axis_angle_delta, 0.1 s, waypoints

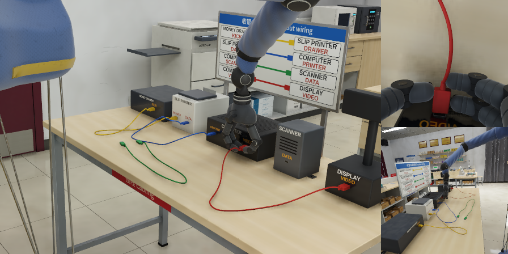R 744 -295 835, 7 0 -100, 4 100 0, 16, tips 0 -24 159, 15 10 161, -15 19 160. Base. Camera -562 -1204 1426, 72 63 -31, 67 -74 4

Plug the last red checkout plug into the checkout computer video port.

position: 0.0 0.0 0.0; rotation: 0.55 0.83 0.07 0.6; gripper: 0.0; thumb: 0.0 1.0 -0.4; index: 0.0 -0.5 -0.4; middle: 0.0 -0.7 -0.3
base: 0.0 0.0 0.0
